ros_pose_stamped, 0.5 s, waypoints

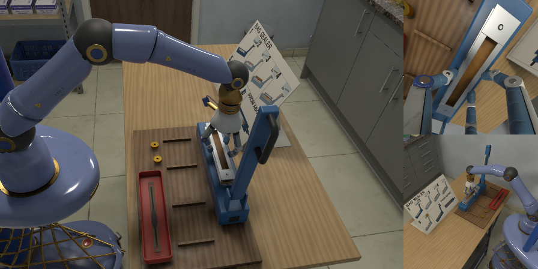R 574 203 104, 0 0 -100, 92 39 0, 47, tips 0 -36 147, 25 16 146, -25 16 145. Base. Camera 619 -518 818, -11 72 -68, 97 21 7
pose: {position: {x: 0.5737, y: 0.2027, z: 0.1037}, orientation: {x: -0.554, y: -0.832, z: 0.000, w: 0.001}}
gripper: {position: 0.0472}
thumb: {thumb_x: 0.0000, thumb_y: -0.0356, thumb_z: 0.1471}
index: {index_x: 0.0251, index_y: 0.0157, index_z: 0.1456}
middle: {middle_x: -0.0250, middle_y: 0.0157, middle_z: 0.1454}
base: {forward: 0.0000, left: 0.0000, turn_left: 0.000}

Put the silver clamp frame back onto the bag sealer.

pose: {position: {x: 0.5732, y: 0.2022, z: 0.0978}, orientation: {x: -0.554, y: -0.832, z: -0.004, w: 0.005}}
gripper: {position: 0.0315}
thumb: {thumb_x: 0.0000, thumb_y: -0.0252, thumb_z: 0.1443}
index: {index_x: 0.0201, index_y: 0.0116, index_z: 0.1436}
middle: {middle_x: -0.0201, middle_y: 0.0116, middle_z: 0.1435}
base: {forward: 0.0001, left: 0.0000, turn_left: 0.000}
